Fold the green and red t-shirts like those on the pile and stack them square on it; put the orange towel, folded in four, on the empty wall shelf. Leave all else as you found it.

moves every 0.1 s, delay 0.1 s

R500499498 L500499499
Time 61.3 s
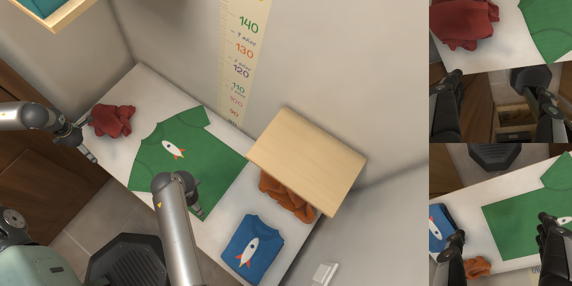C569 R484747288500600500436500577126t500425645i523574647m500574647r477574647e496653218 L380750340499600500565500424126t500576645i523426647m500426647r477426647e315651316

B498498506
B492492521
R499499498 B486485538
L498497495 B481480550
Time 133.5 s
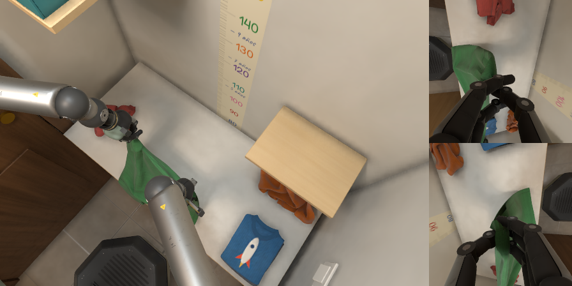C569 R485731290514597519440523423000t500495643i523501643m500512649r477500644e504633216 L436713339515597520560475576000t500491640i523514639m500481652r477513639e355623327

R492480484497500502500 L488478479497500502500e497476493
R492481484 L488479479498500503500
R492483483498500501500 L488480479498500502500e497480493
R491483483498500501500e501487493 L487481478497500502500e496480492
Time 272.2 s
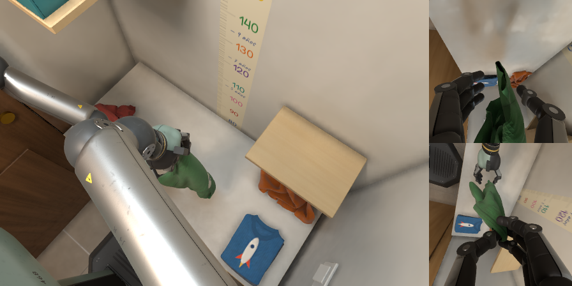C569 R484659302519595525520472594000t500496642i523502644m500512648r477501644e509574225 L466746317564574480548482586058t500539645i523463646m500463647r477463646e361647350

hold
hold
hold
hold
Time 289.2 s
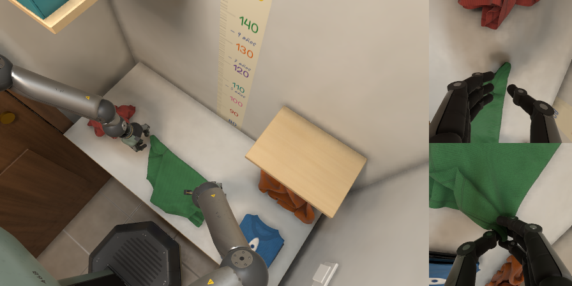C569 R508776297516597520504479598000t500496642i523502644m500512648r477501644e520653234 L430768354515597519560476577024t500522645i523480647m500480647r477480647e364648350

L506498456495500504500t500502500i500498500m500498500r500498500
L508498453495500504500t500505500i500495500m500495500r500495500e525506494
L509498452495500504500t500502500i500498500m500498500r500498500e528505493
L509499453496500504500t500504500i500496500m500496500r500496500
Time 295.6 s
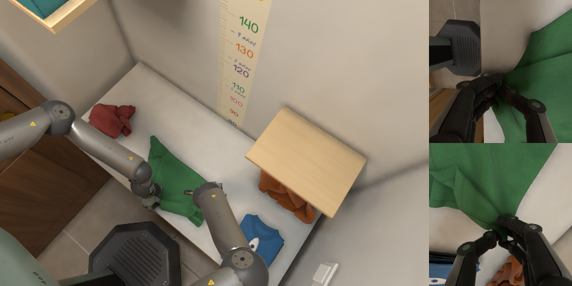C569 R508776297516597521504479598000t500496642i523502644m500512648r477501644e520652234 L444790296498600497562503579001t500506641i523494644m500487647r477493644e397670329

L499490501
L498484502501500500500
L498480502501500499500i500501500r500501500
L498478502501500499500m500508497
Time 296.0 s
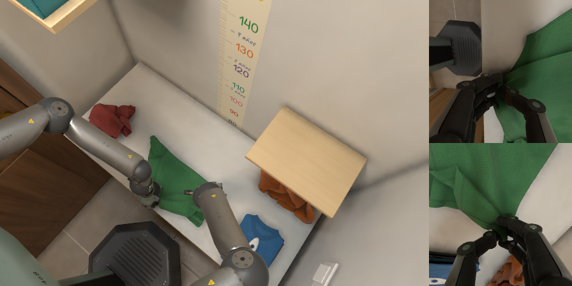C569 R508776297516597520504479598000t500496642i523502644m500512648r477501644e520653234 L444786297498600498562503579000t500505642i523494644m500487647r477494644e397668331

L497478503
L498478502501500499500t500494498r500501500
L498479503
L498482502m500509497
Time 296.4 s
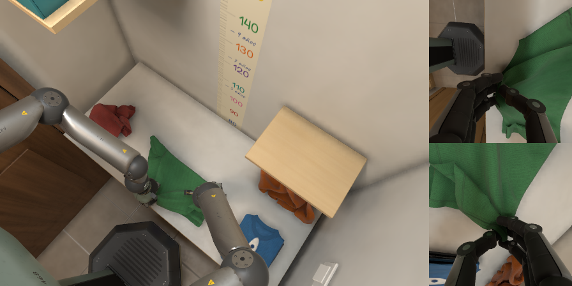C569 R508776297516597521504479598000t500496642i523502644m500512648r477501644e520652234 L443777298500600499562501579000t500505642i523495644m500487647r477494644e395663335

L499487501501500500500i500501500r500501500
L499493500
Lt500494497r500501500
Lm500510497
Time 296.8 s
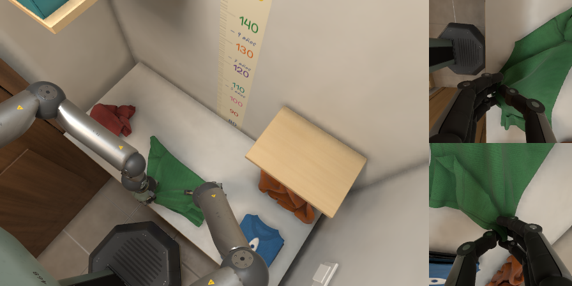C569 R508776297516597521504479598000t500496642i523502644m500512648r477501644e520652234 L443771299500600500562500579000t500505642i523496644m500487647r477495644e394660337

Lr500501500
hold
Li500501500
hold
Lt500493497
hold
Lr500501499
hold
Lm500511496
Lr500501500
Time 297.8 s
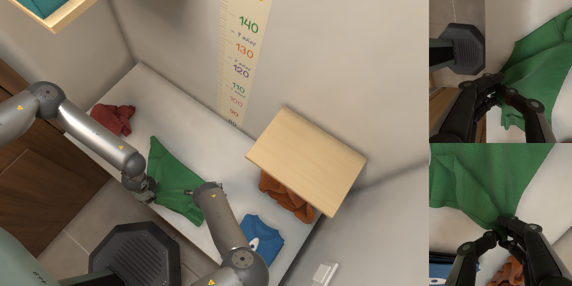C569 R508776297516597521504479598000t500496642i523502644m500512648r477501644e520652234 L443771299500600500562500579000t500505642i523497644m500487647r477497644e394660337

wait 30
Re500509494
Re501519485
Re500524481
Re499524481
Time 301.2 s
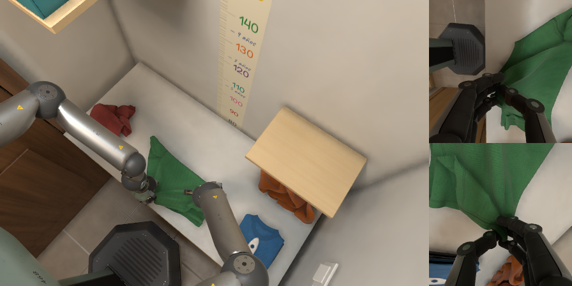C569 R508776297516597520504479598000t500496642i523502644m500512648r477501644e520656231 L443771299500600500562500579000t500505642i523497644m500487647r477497644e394660337

Re497523482
R500499500e495523483
Re493523484
Re492523485 L498500500
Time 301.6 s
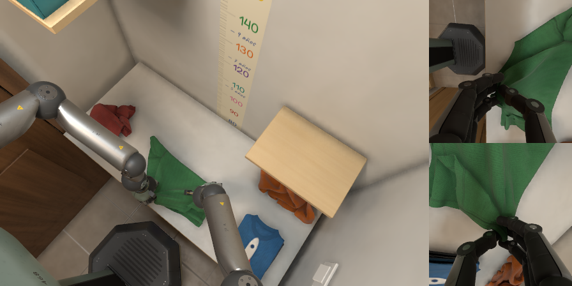C569 R508776297515597520503479598000t500496642i523502644m500512648r477501644e520666222 L443771299500600500562500579000t500505642i523497644m500487647r477497644e394660337

Re491523486
R499499499e489523487
Re488522487
Re487521489
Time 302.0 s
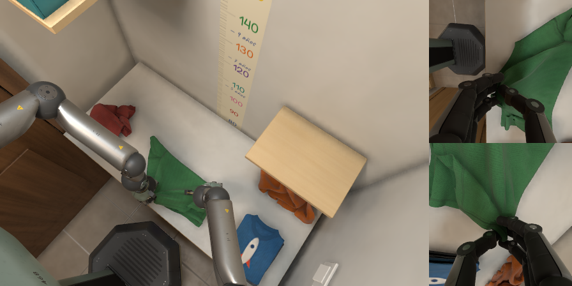C569 R508776297515597520503479598000t500496642i523502644m500512648r477501644e516676215 L443771299500600500562500579000t500505642i523497644m500487647r477497644e394660337

R499499500e485522490
Re483521491
R500500499500501499500e482521491
Re482520492
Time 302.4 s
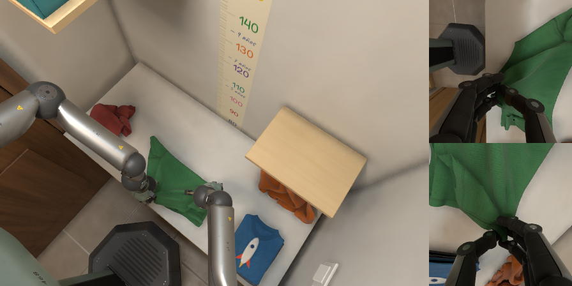C569 R508776297515597520503479598000t500496642i523502644m500512648r477501644e509686209 L443771299500600500562500579000t500505642i523497644m500487647r477497644e394660337

Re480520493
Re479519493
Re478518494
Re477517495
